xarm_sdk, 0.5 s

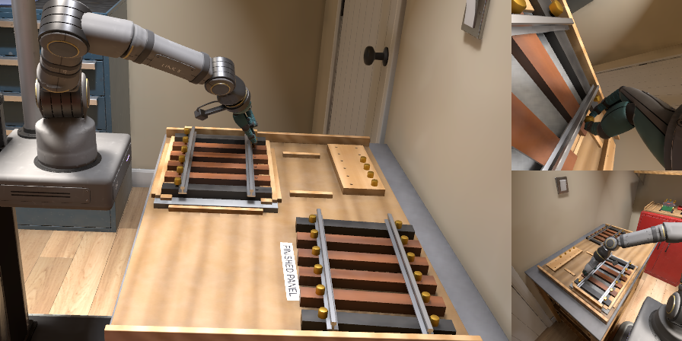R 487 22 73, 45 -3 -89, 11 99 2, 2, tips 13 29 104, 15 49 106, 5 38 53. Base. Camera 421 -1274 578, 5 91 -41, 100 -3 6
arm.set_servo_cartesian([487.2, 21.7, 72.6, 178.8, 26.6, 173.4])
arm.set_gripper_position(26)
arm.move_thumb(13.1, 28.5, 104.3)
arm.move_index(15.3, 49.4, 105.5)
arm.move_middle(5.5, 37.8, 53.0)
base.move(0.0, 0.0, 0.0)

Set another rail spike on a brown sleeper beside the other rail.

arm.set_servo_cartesian([486.8, 20.1, 62.5, 178.9, 26.6, 173.4])
arm.set_gripper_position(4)
arm.move_thumb(15.5, 42.4, 99.9)
arm.move_index(16.2, 35.4, 100.2)
arm.move_middle(5.4, 37.3, 53.6)
base.move(0.0, 0.1, 0.0)
